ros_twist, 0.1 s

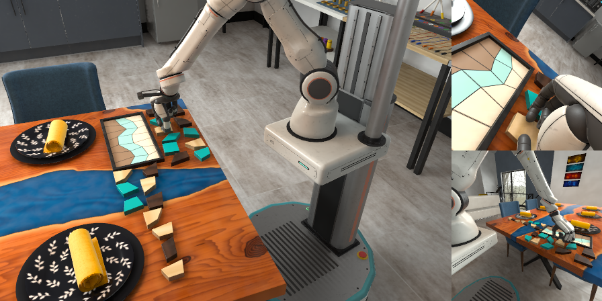R 426 -443 18, 1 8 -100, -13 -99 -8, 12, tips 24 42 155, 25 91 156, 9 62 106, -14 57 94, -30 56 85. Base. Camera 897 762 798, -44 -69 -57, -84 54 0

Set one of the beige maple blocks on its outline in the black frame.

twist: {linear: {x: -0.001, y: -0.001, z: -0.012}, angular: {x: 0.00, y: 0.00, z: 0.00}}
gripper: {position: 0.013}
thumb: {thumb_x: 0.000, thumb_y: 0.000, thumb_z: 0.000}
index: {index_x: 0.000, index_y: 0.000, index_z: 0.000}
middle: {middle_x: 0.000, middle_y: 0.000, middle_z: 0.000}
ring: {ring_x: 0.000, ring_y: 0.000, ring_z: 0.000}
little: {little_x: 0.000, little_y: 0.000, little_z: 0.000}
cmd_vel: {linear: {x: 0.000, y: 0.000}, angular: {z: 0.00}}
